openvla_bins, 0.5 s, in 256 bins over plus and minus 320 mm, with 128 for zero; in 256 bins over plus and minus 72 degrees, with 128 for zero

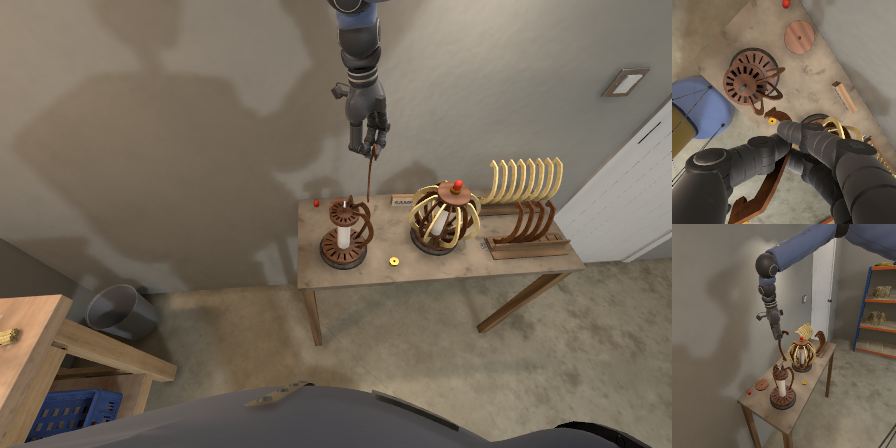R 85 -188 715, 16 60 78, 63 -67 39, 0, tips 0 -5 174, 15 2 175, -15 8 177. Base. Head 8 53. Camera 869, 0 -60 -80

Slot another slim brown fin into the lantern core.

91 119 137 128 105 98 0 128 128 128 128 128 128 128 128 128 128 128 128 128 128
